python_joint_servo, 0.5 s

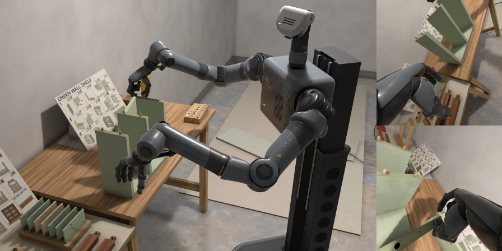R joints 22 58 0 109 52 -85 22, 595 -395 315, 0 -1 -100, 100 0 0, 6, tips 18 31 109, 25 63 109, 6 44 75, -13 40 67. L joints 49 35 -28 82 65 -75 -38, 692 147 235, 18 11 -98, -37 93 3, 70, tips 17 -3 124, 27 -90 125, 6 -90 125, -16 -90 121. Torso joints 681. Base. Camera 765 1304 1092, -20 -85 -48, -97 23 -1
right.servo_j([0.385, 1.011, -0.008, 1.897, 0.901, -1.486, 0.387])
right.gripper.move(0.006)
right.move_thumb(0.018, 0.031, 0.109)
right.move_index(0.025, 0.063, 0.109)
right.move_middle(0.006, 0.044, 0.075)
right.move_ring(-0.013, 0.040, 0.067)
left.servo_j([0.861, 0.616, -0.481, 1.435, 1.137, -1.316, -0.664])
left.gripper.move(0.070)
left.move_thumb(0.017, -0.003, 0.124)
left.move_index(0.027, -0.090, 0.125)
left.move_middle(0.006, -0.090, 0.125)
left.move_ring(-0.016, -0.090, 0.121)
torso.move(0.681)
base.move(0.000, 0.000, 0.000)

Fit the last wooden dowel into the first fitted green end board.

right.servo_j([0.128, 1.034, 0.256, 2.021, 0.951, -1.515, 0.343])
right.gripper.move(0.009)
right.move_thumb(0.017, 0.029, 0.108)
right.move_index(0.026, 0.063, 0.109)
right.move_middle(0.006, 0.044, 0.074)
right.move_ring(-0.013, 0.040, 0.066)
left.servo_j([0.868, 0.611, -0.484, 1.421, 1.137, -1.314, -0.668])
left.move_index(0.028, -0.090, 0.125)
left.move_middle(0.006, -0.091, 0.125)
left.move_ring(-0.017, -0.090, 0.121)
